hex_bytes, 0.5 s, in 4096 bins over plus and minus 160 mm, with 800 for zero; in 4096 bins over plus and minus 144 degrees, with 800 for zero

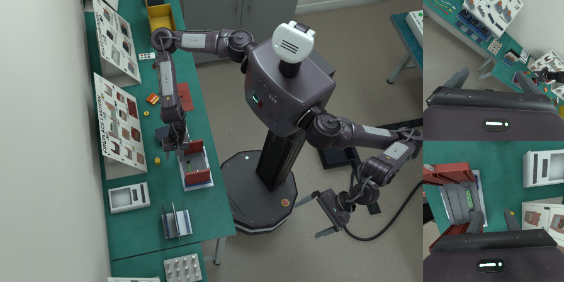R -131 1620 737, -12 97 -22, -97 -16 -18, 48. L 344 1278 360, -68 70 -20, -58 -36 73, 110. Base. Camera 1748, 2 89 45, 100 -2 0

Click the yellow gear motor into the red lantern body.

55CB36ACA8557EF81B90B80580A808800800800000800800800
